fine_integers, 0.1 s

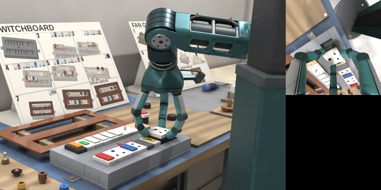R 174 193 53, 0 1 -100, -96 27 0, 47, tips 0 -33 152, 24 14 151, -29 17 152. Base. Camera -674 335 340, 97 -11 -23, -11 -99 4
17389,19345,5349,-18893,25009,31,4670,0,-3326,15223,2450,1414,15134,-2893,1670,15245,0,0,0

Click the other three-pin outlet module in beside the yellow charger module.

17392,19340,5329,-18897,25012,17,4858,0,-3413,15226,2535,1406,15134,-3005,1777,15248,22,-8,-1
